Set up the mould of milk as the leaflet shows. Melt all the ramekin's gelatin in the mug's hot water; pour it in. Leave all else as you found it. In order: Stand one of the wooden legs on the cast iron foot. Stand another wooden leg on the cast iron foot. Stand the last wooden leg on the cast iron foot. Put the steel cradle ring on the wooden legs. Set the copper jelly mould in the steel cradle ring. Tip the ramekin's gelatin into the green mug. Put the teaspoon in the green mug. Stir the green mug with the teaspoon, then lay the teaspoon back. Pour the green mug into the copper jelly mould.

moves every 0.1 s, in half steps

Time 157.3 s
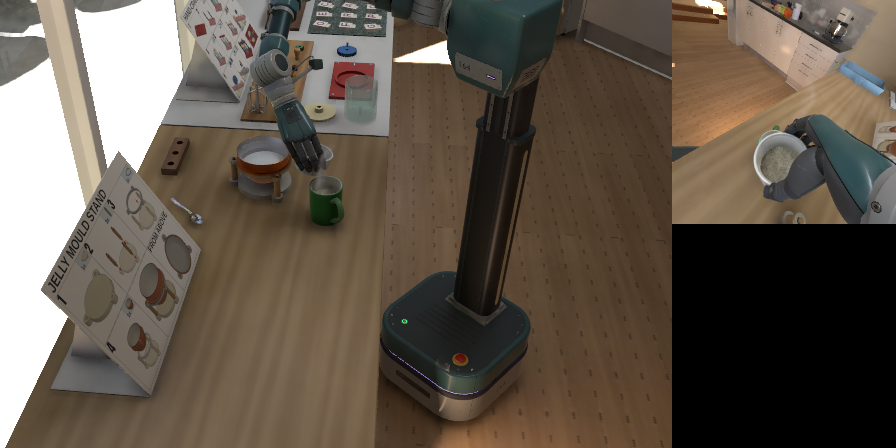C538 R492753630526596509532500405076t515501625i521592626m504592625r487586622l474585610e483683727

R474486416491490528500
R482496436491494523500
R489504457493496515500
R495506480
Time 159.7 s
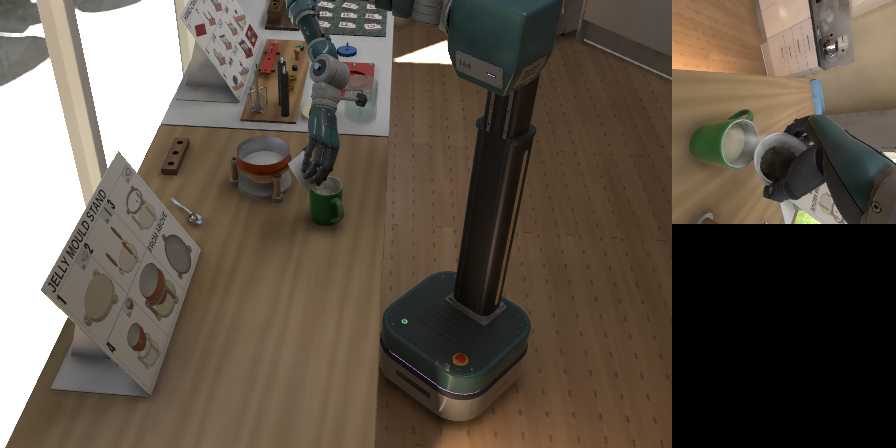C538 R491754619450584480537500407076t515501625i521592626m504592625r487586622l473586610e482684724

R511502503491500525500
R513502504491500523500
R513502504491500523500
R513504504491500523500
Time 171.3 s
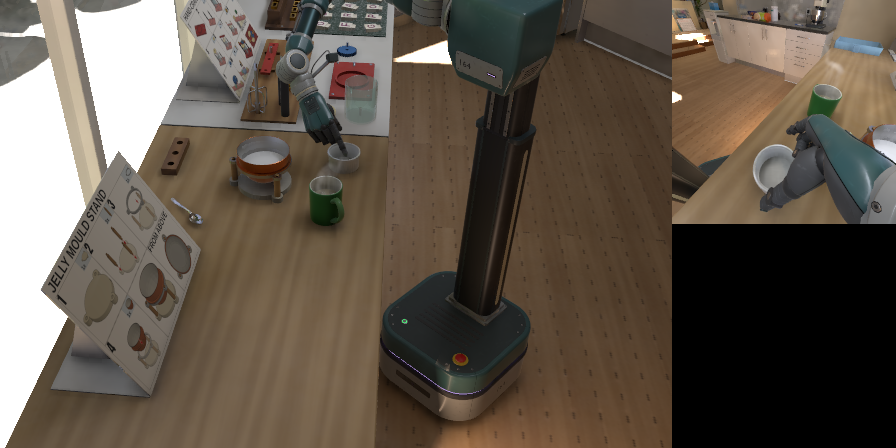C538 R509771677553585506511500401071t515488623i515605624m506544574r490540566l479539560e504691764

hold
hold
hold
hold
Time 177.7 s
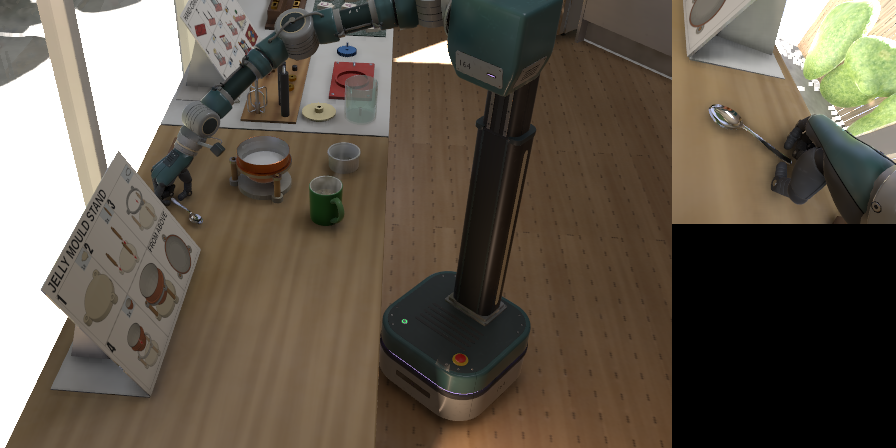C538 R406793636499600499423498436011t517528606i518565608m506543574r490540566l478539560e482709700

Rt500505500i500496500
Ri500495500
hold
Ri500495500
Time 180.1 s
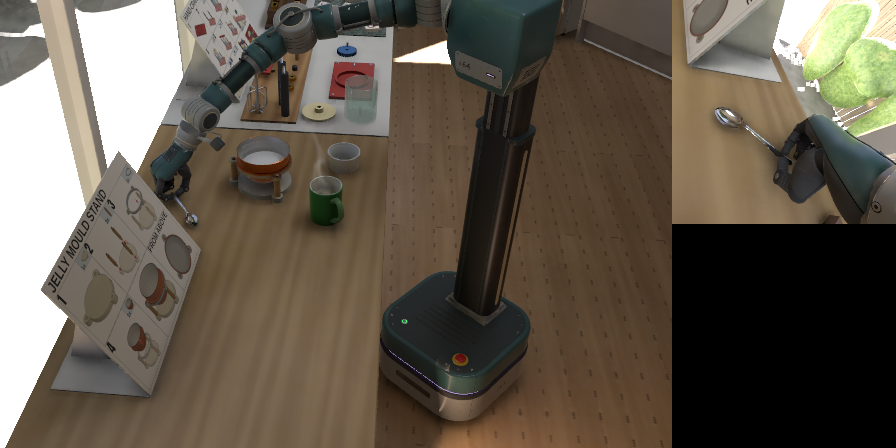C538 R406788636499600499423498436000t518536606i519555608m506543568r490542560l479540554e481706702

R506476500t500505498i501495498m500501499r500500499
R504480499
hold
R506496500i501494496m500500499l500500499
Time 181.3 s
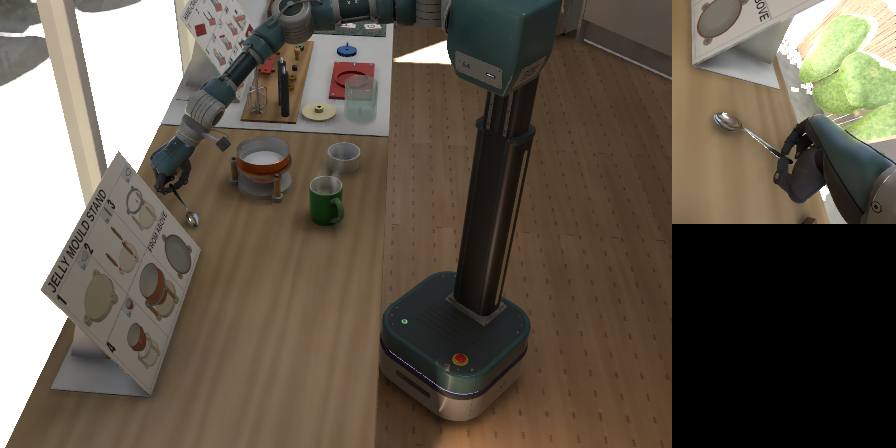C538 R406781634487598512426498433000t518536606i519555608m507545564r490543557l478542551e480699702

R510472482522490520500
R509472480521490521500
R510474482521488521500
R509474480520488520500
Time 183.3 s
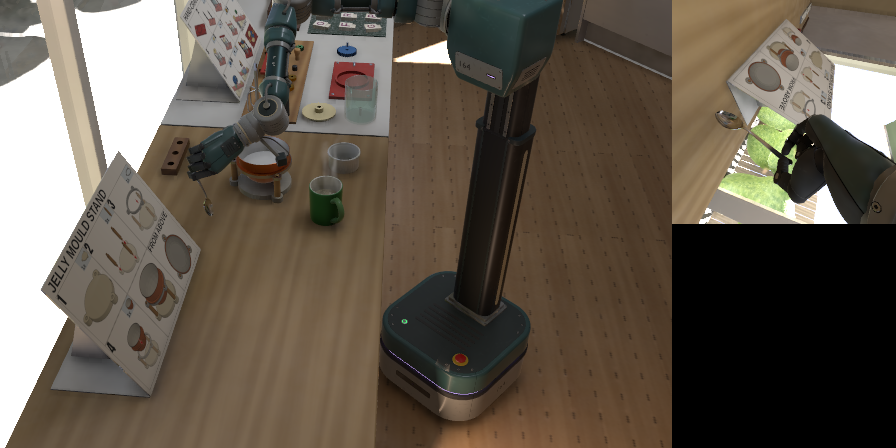C538 R424752615416550521475499403000t518536606i519555608m507545563r490543556l478541551e480686699

R560470486500464500500
R564470488501464499500
R571472492501464499500
R576474495500464500500e502504554
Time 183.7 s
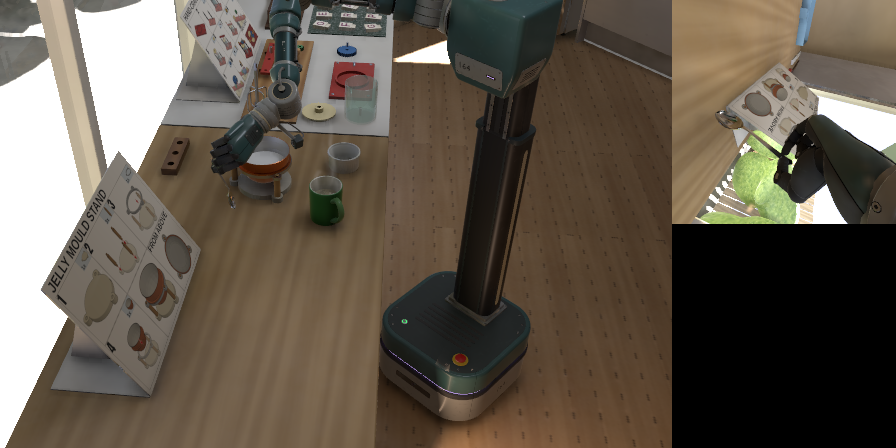C538 R437746611413550499501500400000t518536606i519555608m507545563r490543556l478541551e480682708

R579474498500464500500t500507497i502491494m500500499
R583474502500464500500
R589474505500464500500
R592472508500464500500
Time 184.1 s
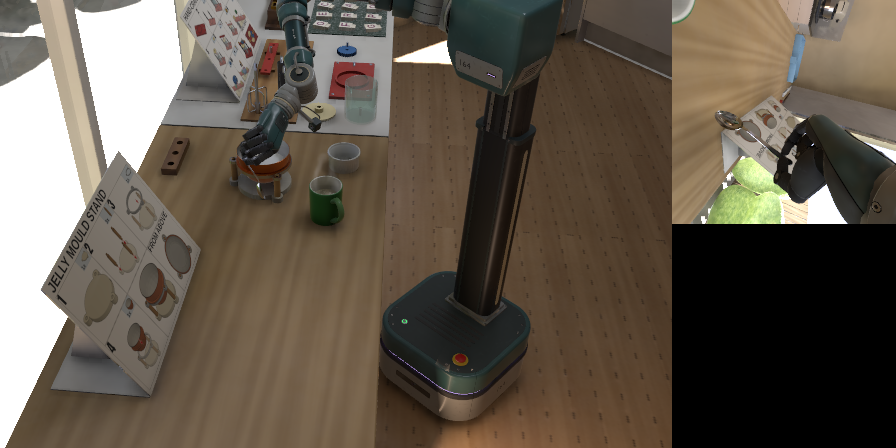C538 R454741611416550477526500403000t518536606i519554608m507545562r490543556l478541551e481682719

R596474512501464499500
R599476518501464499500
R599478521500464500500
R597478522500466500500
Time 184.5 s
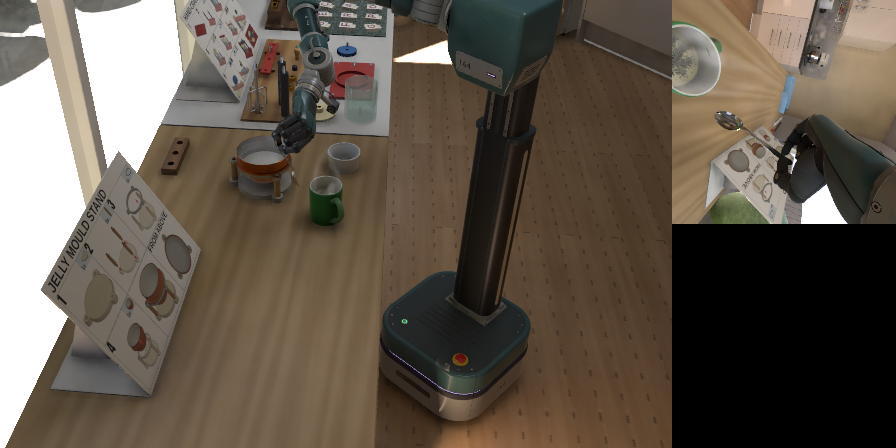C538 R474736614425550457550500413000t518536607i519554608m507545562r490543556l478541551e484681729

R592482522501470501500
R583486522501474501500
R568494518500478500500
R549502513501484499500
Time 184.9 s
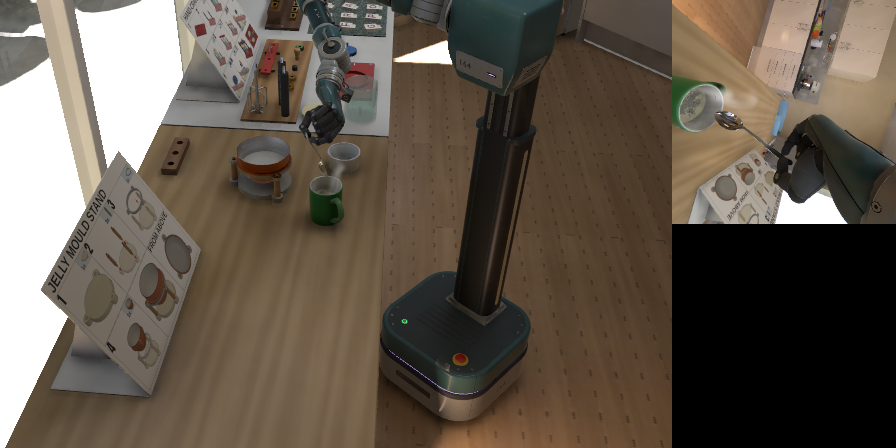C538 R490734618433550445564501423000t518536607i519554608m507545562r490543556l478541551e486680736

R531506506501490499500
R516504502
hold
hold
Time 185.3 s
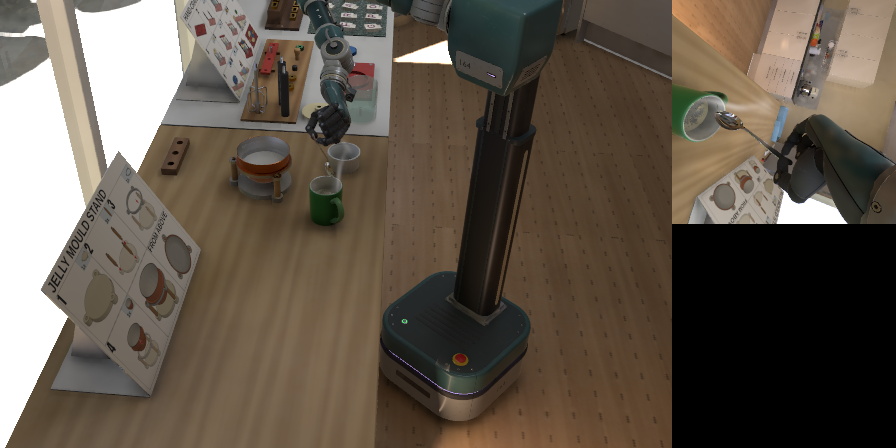C538 R493735618435551443566501425000t518536607i519554608m507545562r490543556l478541551e486681737

hold
hold
hold
R500500500
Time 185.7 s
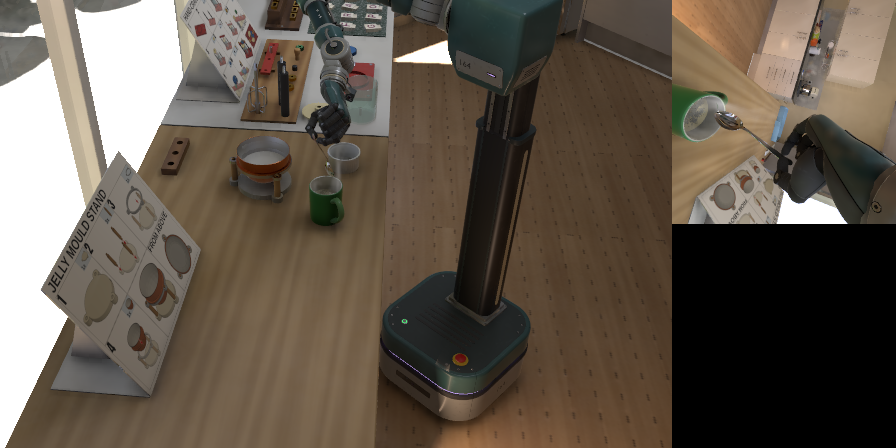C538 R492735618435551443566501425000t518536607i519554608m507545562r490543556l478541551e486681737

hold
hold
hold
R503518500
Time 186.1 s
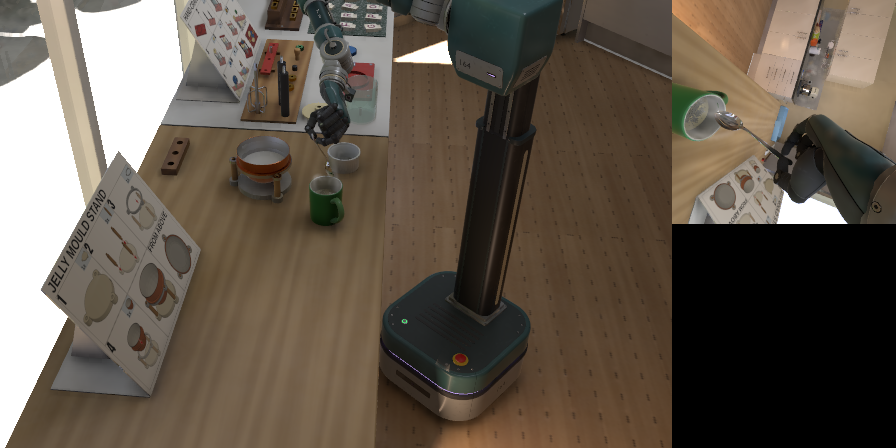C538 R492735618435551443566501425000t518536607i519554608m507545562r490543556l478541551e486681737

R501538499
R501556499
R501564499
R503570500
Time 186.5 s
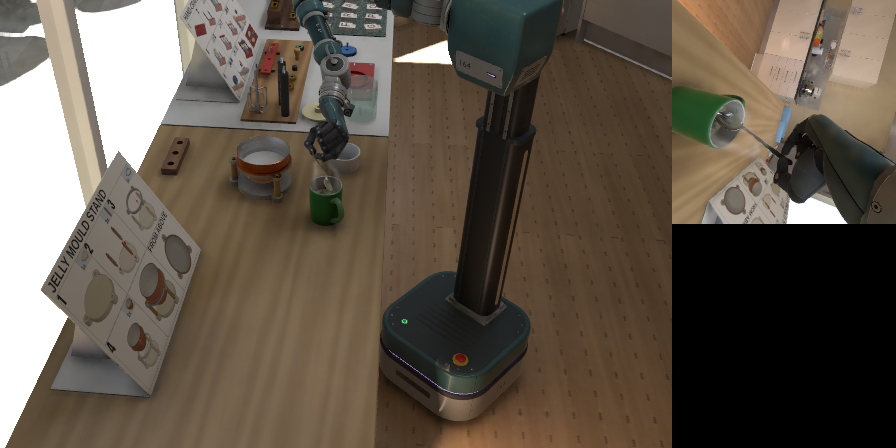C538 R492747618435551443566501425000t518536607i519554608m507545562r490543556l478541551e485687735

R504568501
R504558501
R501544499
R493524490
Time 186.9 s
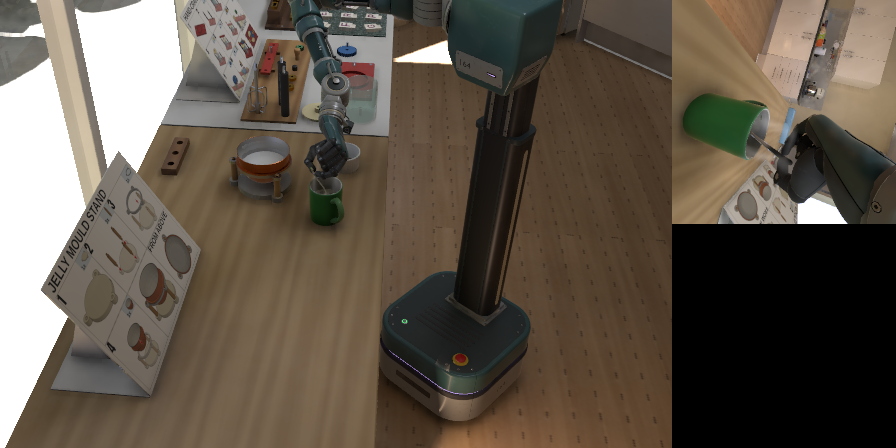C538 R491758618435551443566501425000t518536607i519554608m507545562r490543556l478541551e485695733

R492506483
R510498487
R530498499
R530498519
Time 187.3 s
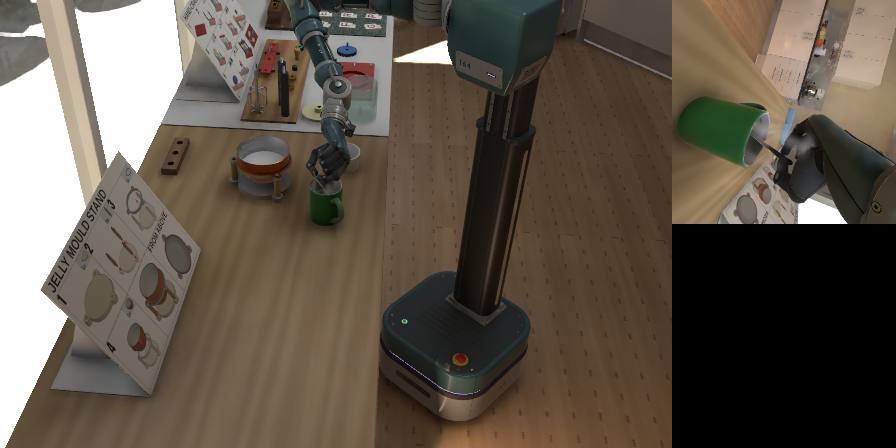C538 R494759616435551443566501425000t518535607i519554608m507545562r490543556l478541551e484696731

R510498533499500501500
R484500527
R470500507
R476498481e494494486
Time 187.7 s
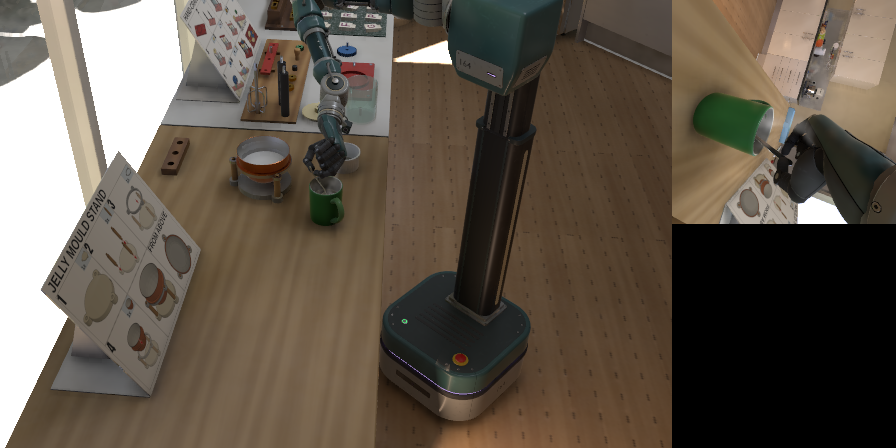C538 R490759620435550443566501425000t518535607i519554608m507545562r490543556l478541551e486696736

R496498465e486494466
R521498473
R535498493t499507497
R531498520
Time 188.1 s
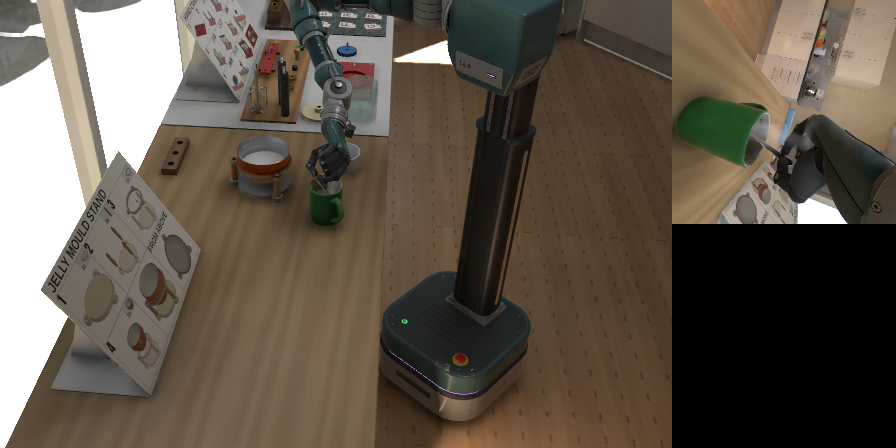C538 R494759616435550443566501425000t518535607i519554608m507545562r490543556l478541551e484696730

R511498534
R484498527
R469500505
R475500480
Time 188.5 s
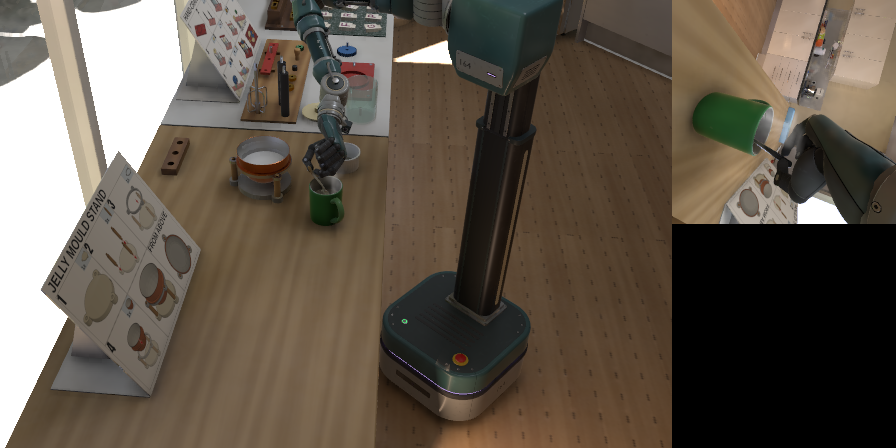C538 R490758620435550443566501425000t517534608i520552605m507545562r490543556l478541551e486696736

R498500466t500509494i501495497
R521498473t500510493i500498500
R535498493t502509495i500498501
R530498519
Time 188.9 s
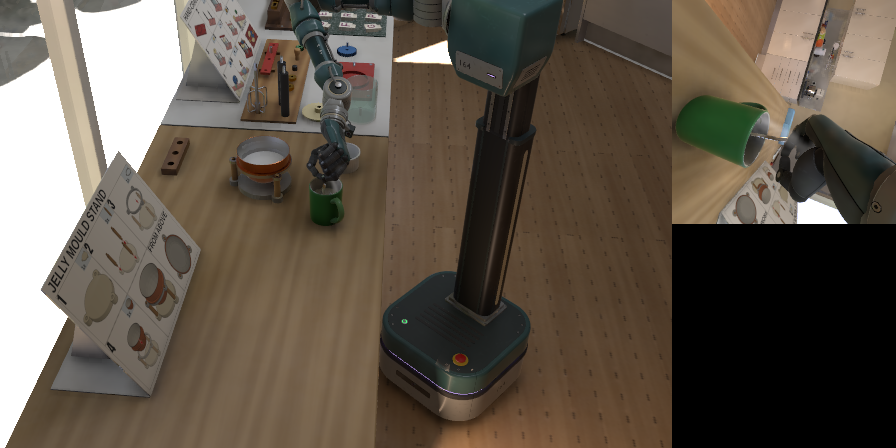C538 R494758616435550443566501425000t516539605i520550605m507545562r490543556l478541551e484696731

R512498533i500496499
R500498525t502507497i501495498
hold
R501500499
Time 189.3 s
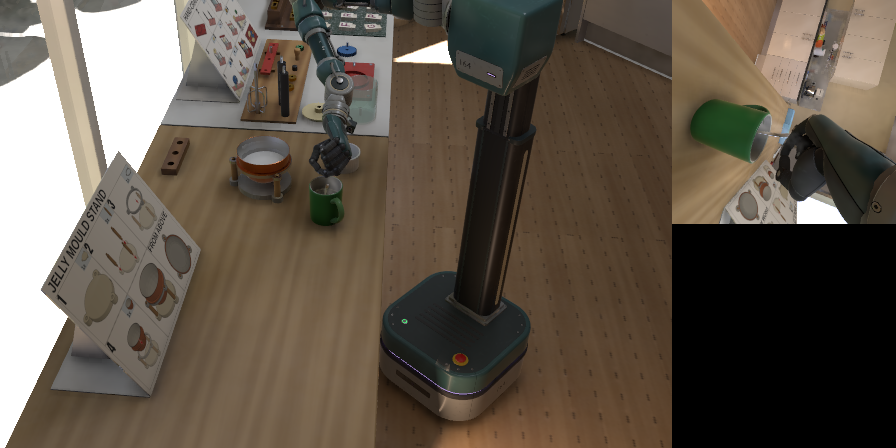C538 R494758620435550443566501425000t517540606i520550606m507545562r490543556l478541551e486696735

Rr499500499
Rt501501499i500499500m500500499r499501498l500501499
Ri500500501m500499502r500499501l501500501
R503484500t501501499m500499503r500499503l501499502
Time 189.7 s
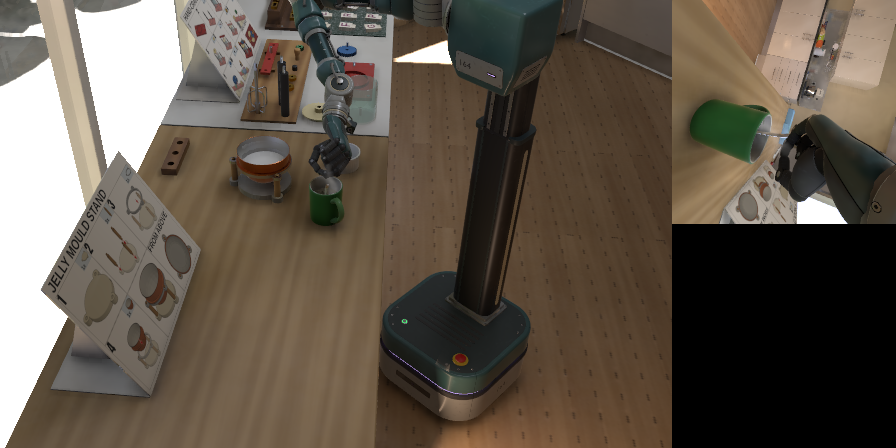C538 R494758620435550443566501425000t517539606i520550607m507545563r490543556l478542551e486696735

R503464500t501501499m500499504r500498504l501499503
R506448494503506500500m500500503l500499502
R510448487509514497500m500500503l500499502
R514464480516520496500r500500501
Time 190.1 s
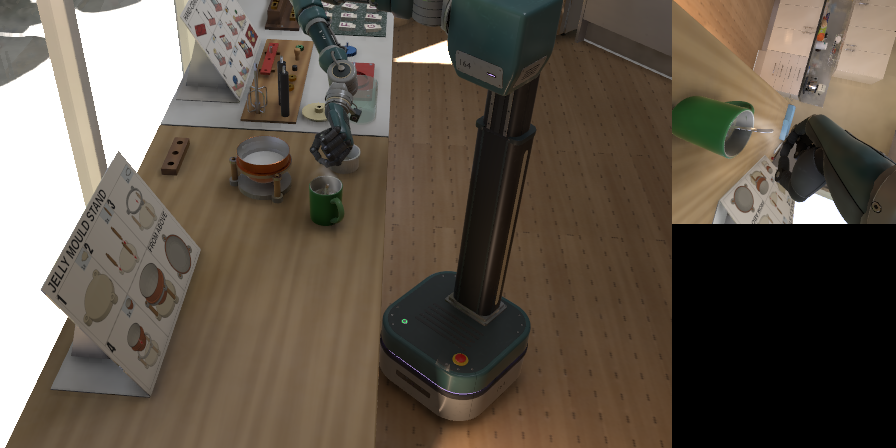C538 R494749619432553449561502421000t517538606i520550607m507544567r490541560l478540554e485691734

R516484476518526493500
R516498476520528495500
R514502475520530495500e481472406
R514502475520530495500t501502499e487474404
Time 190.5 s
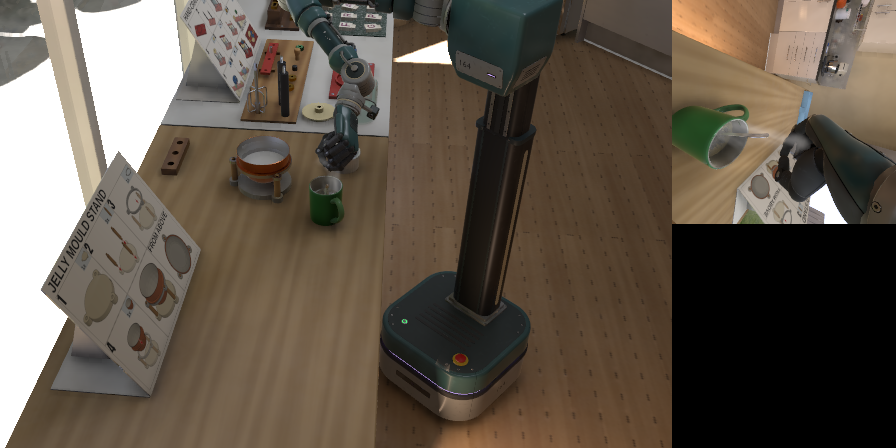C538 R496749615427562471545512412000t517538606i520550607m507544568r490542560l478540555e480686717

R516500476520530495500e492476407
R516500476520528495500t501503499i500499499
R514500475520528495500
R513502476520530495500
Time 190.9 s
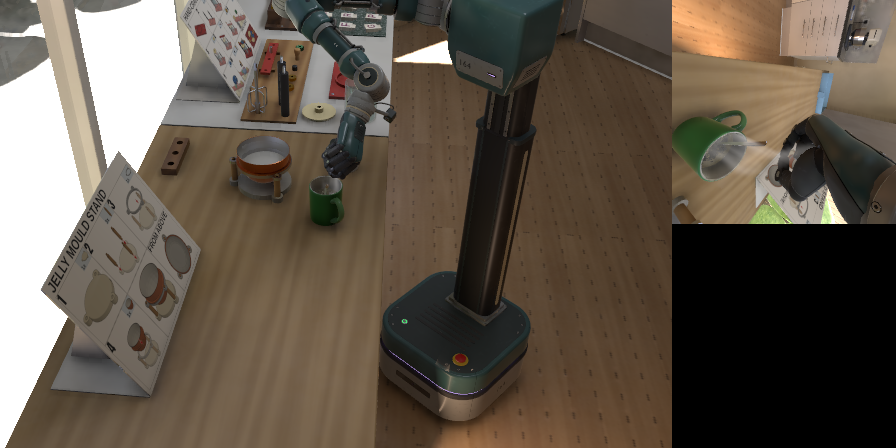C538 R499750611426567495527523407000t517539606i520550607m507544568r490542560l478540555e480681698

R513500476518530493500i500499500
R513500476517528495500
R513502476517528495500t500502499
R513502479516524496500
